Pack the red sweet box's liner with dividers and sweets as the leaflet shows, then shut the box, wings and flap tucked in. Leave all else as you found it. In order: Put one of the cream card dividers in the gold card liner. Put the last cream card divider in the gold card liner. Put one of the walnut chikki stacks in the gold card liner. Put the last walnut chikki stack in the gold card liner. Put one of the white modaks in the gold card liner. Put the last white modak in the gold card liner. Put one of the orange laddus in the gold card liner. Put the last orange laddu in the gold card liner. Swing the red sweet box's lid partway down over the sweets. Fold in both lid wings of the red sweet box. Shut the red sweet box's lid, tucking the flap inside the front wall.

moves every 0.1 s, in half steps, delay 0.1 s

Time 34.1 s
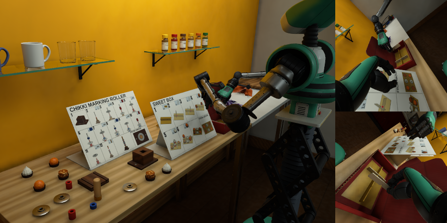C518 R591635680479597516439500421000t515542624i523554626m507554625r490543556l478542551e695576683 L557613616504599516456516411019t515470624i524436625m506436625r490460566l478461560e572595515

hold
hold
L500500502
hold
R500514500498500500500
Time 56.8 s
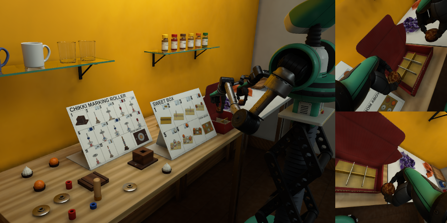C518 R621621676504600500453502588021t516522624i515569625m506545563r490543556l478541551e712590676 L582627647511599510528507404020t516478624i515430626m506454563r490457556l478458551e588607537

L531546537500526498500
L518526522
L505510507502504500500
hold
hold
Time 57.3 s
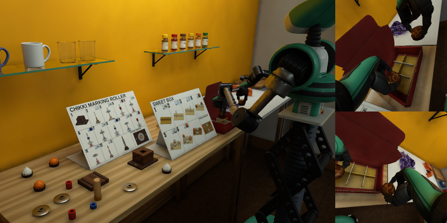C518 R621622676504600500453502588021t516522624i515569625m506545563r490543556l478541551e712590676 L588635653513599509513507401021t515478624i515431625m506454563r490457556l478458551e590607542

hold
hold
L500522502
L500546502500502500500
L502562500
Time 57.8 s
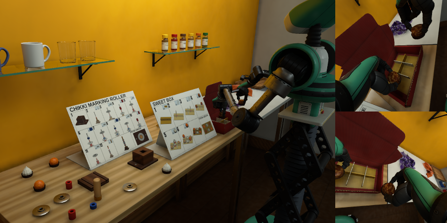C518 R621622676504600500453502588021t516522624i515569625m506545563r490543556l478541551e712590676 L588638653513599509514507401021t515478624i515431625m506454563r490457556l478458551e590607542

L500562500
L500558500
L500552500
L500542500
L500530500
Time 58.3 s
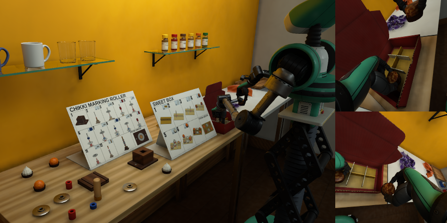C518 R621621676504600500453502588021t516522624i515569625m506545563r490543556l478541551e712590676 L588653653513599509513507401021t515478624i515431625m506454563r490457556l478458551e593609541

L500516500
L500508500t501489498i502511498
L500502498t500496499i500504499
L500500498t500501500i500499500
Lt500501500i500499500
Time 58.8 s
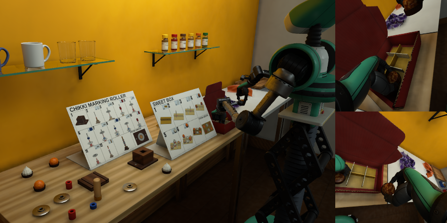C518 R621621676504600500453502588021t516522624i515569625m506545563r490543556l478541551e712590676 L588656653513599509513507401023t514479624i515429626m506454563r490457556l478458551e594610541

Lt500502500i500499500
Lt500502500i500498500
Lt500503500i500497500
R498500502500502500500 L500496500t500502500i500498500
R482510509500508500500 L500482500t501500500i500498500m500501504r500502504l500501503
R462522517500516500500 L500464500m500502507r500501503
R442532525500526500500 L498438500m500502507r500502507l501502506
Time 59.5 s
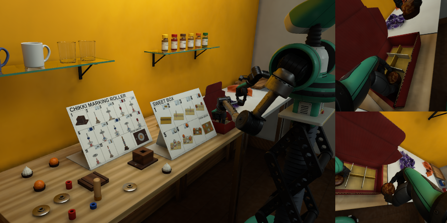C518 R617624678504600500458502591021t516522624i515569625m506545563r490543556l478541551e708593675 L588652653513599509513507401026t515482624i515425626m506456566r490458558l478459553e593610541

R431536531500532500500 L496418497t500501500i500499500m500501507r500500504
R424540534500534500500 L489412482r500500504l500500503
R426540534500532500500 L481422462t500503500i500498500m500500503r500500502l500500502
R435536528500528500500 L468438435498500500500i500498500r500500502l500500502
R449526520500524500500 L460454415i500498500
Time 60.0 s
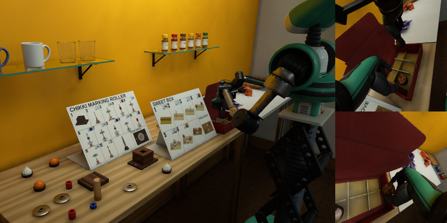C518 R600632686504600498482503598021t516522624i515569625m506545563r490543556l478541551e690598670 L585634648512599509513508401028t515483624i515423626m506457573r490459564l478460558e589607539

R471514513 L454464401t500503500i500497500r500501501
L453468399t500502500m500500501r500501501
L453468399t500504500i500496500
R502500500502500502500 L454470403t500502500i500498500r500500501
L458474414t500504500i500496500
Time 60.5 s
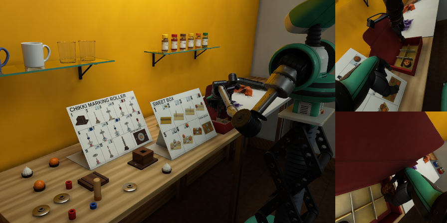C518 R595635688503600498490502599021t516522624i515569625m506545563r490543556l478541551e682599667 L572624621512599509513508401035t515487624i515419626m506457574r490460566l478461559e583599512

L467478432
L479488461
hold
L498500498
hold
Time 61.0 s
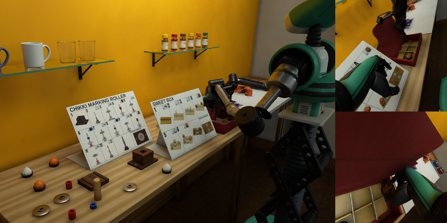C518 R595635688503600498490502599021t516522624i515569625m506545563r490543556l478541551e682599667 L567621612513599509513507401039t515490624i515416626m506457574r490459566l478461559e582594504

R500502500
R494518501
R489538502500498500500 L500500500
R489552502t500514497
R496558501e499506494
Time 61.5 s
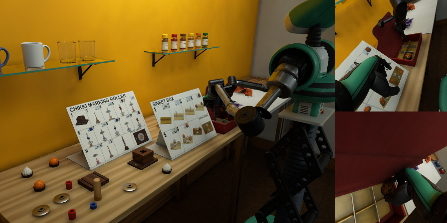C518 R593641689503600498489502599021t516522624i515569625m506545563r490543556l478541551e681600665 L567621612513599509513507401039t515490624i515416626m506457574r490459566l478461559e582594504

R500556500
R502550500
R500538498
R500528498
R500516500
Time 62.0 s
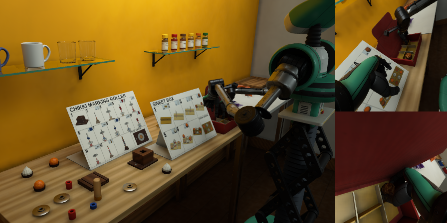C518 R593653689503600498489502599020t515522624i515569625m506545563r490543556l478541551e681601663 L567621612513599509513507401039t515490624i515416626m506457574r490459566l478461559e582594504

R500506500500500500500t501511498i501489498
Rt500504499i500496499
R500498500t500499500i500501500
Rt500499500i500501500
Rt500498500i500502500
Rt500498500i500502500
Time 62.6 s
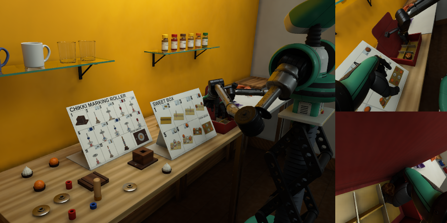C518 R593654689503600498489502599024t515520624i515572625m506545563r490543556l478541551e681602663 L567622612513599509513507401039t515490624i515416626m506457574r490459566l478461559e582594504

Rt500497500i500503500
Rt500498500
R500498500t501500500
R500486500t500501500i501501500
R500470500
R500446502
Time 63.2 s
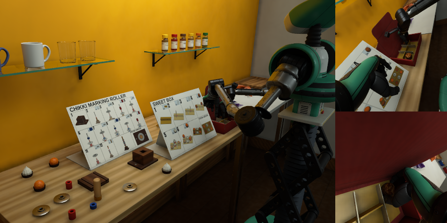C518 R593653689503600498489502599027t515518624i515574625m506545563r490543556l478541551e681601663 L567622612513599509513507401039t515490624i515416626m506457574r490459566l478461559e582594504

R500428500t500499500i500501500
R508420491498496502500i500502500m500499502r500499501l500499501
R518426479495490503500t500498500r500499502e524488521
R534446462493484507500t500496500i499504500m500499505r500499504l500499503e549494520
R547468446488478510500t500498500i499502500m500499507r500499503
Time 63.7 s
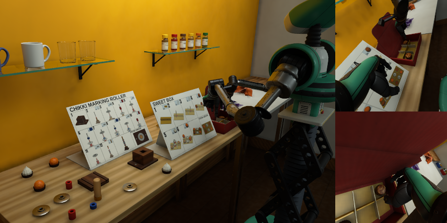C518 R595636687501600497486503599028t515518624i516576625m506544564r490542557l478541552e684599667 L567622612513599509513507401039t515490624i515416626m506457574r490459566l478461559e582594504

R558484434486474511500t500495500i499505500m500499507r500499506l501499506
R561490430485470513500t500499500i500501500m500500505
R556494436485474513500t500495500i500505500m500500503r500499504l500500503
R545498446488478510500m500500502r500500502l500500502
R527498467493486507500r500500502
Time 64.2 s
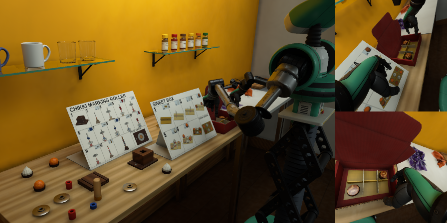C518 R609631669492599485462511592036t514512624i515582626m506543573r490540564l478539558e707599669 L567621612513599509513507401039t515490624i515416626m506457574r490459566l478461559e582594504

R511500486
hold
hold
hold
B500501500
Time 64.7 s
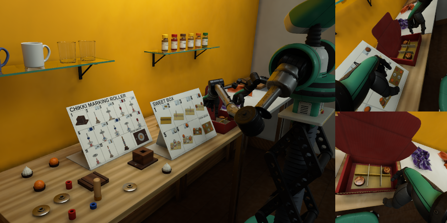C518 R612632666491598482457513590038t514510624i515584625m506543574r490540566l478539559e710599669 L567622612513599509513507401039t515490624i515416626m506457574r490459566l478461559e582594504

B500504499
B499509498
B499513497
B499517496
B499520495
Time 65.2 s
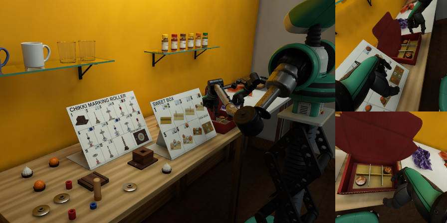C518 R610632663491598482458513590038t514510624i515584625m506543574r490540566l478539559e708599664 L565621610513599508512507401039t515490624i515416626m506457574r490459566l478461559e579594501

B498524494
B498528493
B498532492
B498535492
B497539491
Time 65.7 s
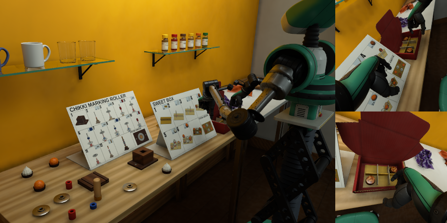C518 R604632654491598482460513591038t514510624i515584625m506543574r490540566l478539559e701599651 L558621601513599508510507401039t515490624i515416626m506457574r490459566l478461559e568594491

B497542490
B497545489
B497547489
B497550488
B497552488
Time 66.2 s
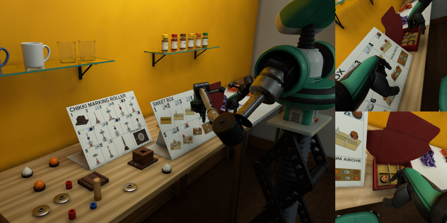C518 R595632639490598482463513592038t514510624i515584625m506543574r490540566l478539559e693599635 L547621588513599508507507400039t515490624i515416626m506457574r490459566l478461559e555594479

B497555487
B497556487
B497558486
B496559486
B496560485
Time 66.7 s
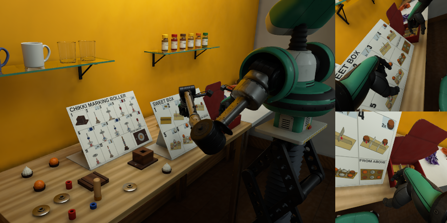C518 R579632618489598483468513594038t514510624i515584625m506543574r490540566l478539559e676599606 L529621569514599507502507400039t515490624i515416626m506457574r490459566l478461559e529594458

B496561486
B496562485
B496562485
B497562485
B497562486
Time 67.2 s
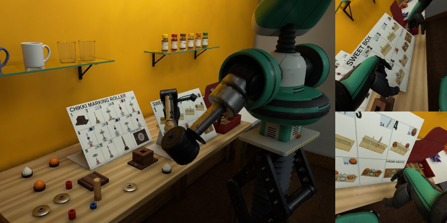C518 R565632599489598484472513595038t514510624i515584625m506543574r490540566l478539559e662599586 L512621553514599506497507400039t515490624i515416626m506457574r490459566l478461559e510594444

B496561486
B496560486
B497559486
B497557486
B496556486
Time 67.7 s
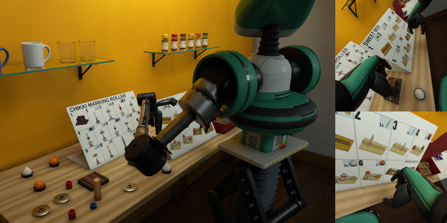C518 R547632579488598484477513597038t514510624i515584625m506543574r490540566l478539559e644599561 L492621536514599506492507401039t515490624i515416626m506457574r490459566l478461559e484594427

B496554487
B497552488
B497550488
B497548488
B497545489
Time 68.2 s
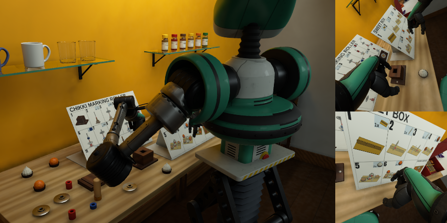C518 R530632561487598485482513598038t514510624i515584625m506543574r490540566l478539559e624599536 L473621521515599505487507401039t515490624i515416626m506457574r490459566l478461559e457594411

B498541490
B498538491
B498535492
B498532493
B498528493
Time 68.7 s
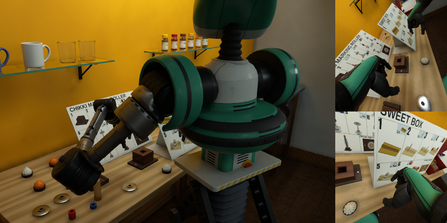C518 R519632551487598485485513598038t514510624i515584625m506543574r490540566l478539559e613599525 L460622512515599505484507402039t515490624i515416626m506457574r490459566l478461559e444594404

B498524494
B498521495
B499517496
B499513497
B500508498
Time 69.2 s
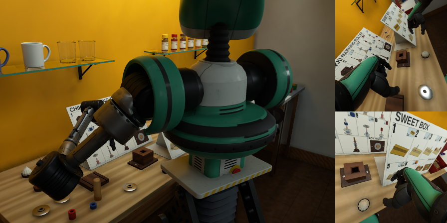C518 R511632544486598486487513598038t514510624i515584625m506543574r490540566l478539559e605599516 L452621506515599504482507402039t515490624i515416626m506457574r490459566l478461559e433594399

B500504499
hold
hold
hold
hold
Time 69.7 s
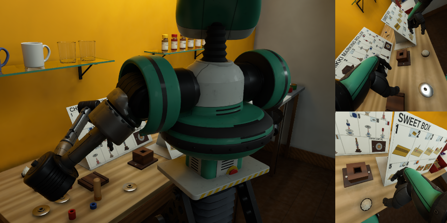C518 R510632543486598486488513598038t514510624i515584625m506543574r490540566l478539559e604599514 L451621505515599504482507402039t515490624i515416626m506457574r490459566l478461559e431594398

hold
R492506480 L471504500500488500500
R484514458 L442510503500476500500
R476522438 L414514503500466500500
R473524429500502498500 L400518503500460498500
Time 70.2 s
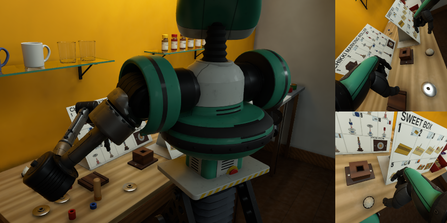C518 R508634537486598485488513598038t514510624i515584625m506543574r490540566l478539559e601601512 L443623506515599506492507401039t515490624i515416626m506457574r490459566l478461559e431593396

R472522433 L387518502500454500500
R478518445 L387520504500452500500
R488512467 L387518504500454500500
L389518506500454500500
R500500500 L389518506500454500500
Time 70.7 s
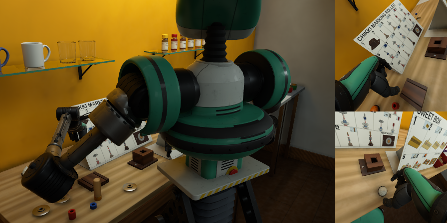C518 R503638524487598486488512599039t514510624i515584625m506543574r490540566l478539559e597606508 L414628507513599511531506405039t515490624i515416626m506457574r490459566l478461559e431594397

L389518506502454502500
L387518504500454502500
L387518504500452500500
L387518504500452500500
L389518506500452502500
